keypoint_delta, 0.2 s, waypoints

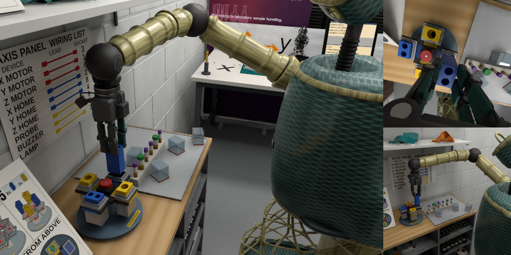R -201 437 698, 0 100 0, 29 0 96, 29. Camera 653, 2 48 88, 100 -3 0

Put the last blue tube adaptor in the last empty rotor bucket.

R500506500503500510497500491
